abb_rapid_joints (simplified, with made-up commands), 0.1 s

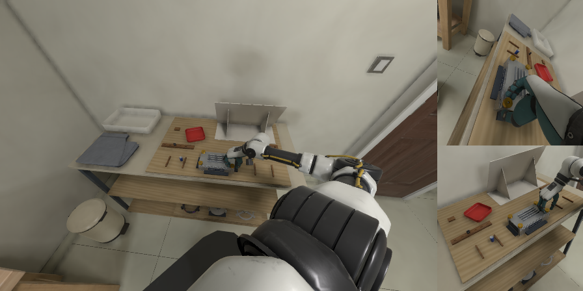R joints -21 65 109 71 -43 -18, 375 -414 79, -1 0 -100, 87 50 -1, 31, tips 15 24 124, 24 70 125, 6 69 125, -10 40 63, -22 39 57. Torso joints 414. Base. Head -39 45. Camera 56 -57 719, 54 -44 -72, -63 -78 0
MoveAbsJ [-20.6,65.1,109.2,70.5,-42.6,-17.7], v10, fine, tool0;
g_MoveTo 30.8;
Set_thumb [15.0,23.6,124.2];
Set_index [23.7,69.6,125.3];
Set_middle [6.4,69.1,124.8];
Set_ring [-9.9,40.2,62.8];
Set_little [-21.5,39.1,57.4];
Set_torso [414.3];
Set_base [0.0,0.0,0.0];
Set_head [-39.0,45.4];

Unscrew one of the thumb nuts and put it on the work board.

MoveAbsJ [-25.0,61.9,113.2,47.6,-40.4,12.0], v1000, fine, tool0;
g_MoveTo 31.2;
Set_thumb [15.3,23.9,124.2];
Set_index [23.7,69.5,125.3];
Set_middle [6.3,69.3,124.8];
Set_ring [-9.9,40.3,64.8];
Set_little [-21.4,38.8,59.1];
